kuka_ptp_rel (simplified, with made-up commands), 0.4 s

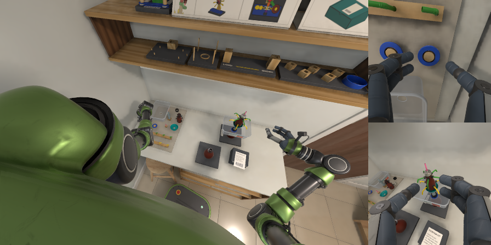R joints 26 13 103 87 -109 42, 602 -221 411, 72 61 -34, 61 -79 -12, 32, tips 0 -25 145, 12 24 147, -12 24 147. L joints 40 28 47 -41 -60 -102, 474 629 59, 0 0 -100, -20 98 0, 53, tips 0 36 145, 12 -34 146, -12 -34 146. Torso joints 741. Base. Camera 96 35 975, 48 26 -83, 48 -88 0

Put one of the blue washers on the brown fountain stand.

R: GRIP(32.7)
L: PTP_REL {A1 0.02, A2 3.00, A3 -9.60, A4 -2.78, A5 4.92, A6 5.19}
L: GRIP(53.6)
